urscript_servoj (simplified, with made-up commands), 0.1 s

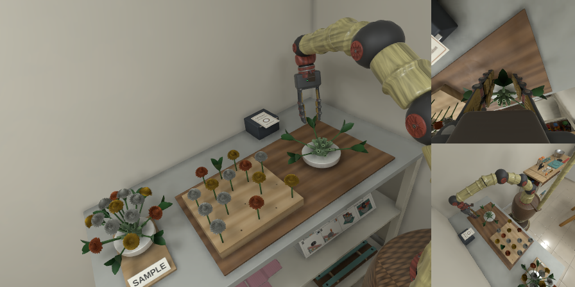R joints 2 46 11 54 3 88 10, 719 -11 114, -33 7 -94, -22 -98 0, 44. Torso joints 116. Base. Camera -161 455 761, 81 -5 -59, -21 -96 -20
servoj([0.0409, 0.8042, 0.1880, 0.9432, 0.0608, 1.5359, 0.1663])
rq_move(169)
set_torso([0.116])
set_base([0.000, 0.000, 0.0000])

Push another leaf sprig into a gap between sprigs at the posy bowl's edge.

servoj([0.0404, 0.7999, 0.1911, 0.9490, 0.0603, 1.5323, 0.1665])
rq_move(144)
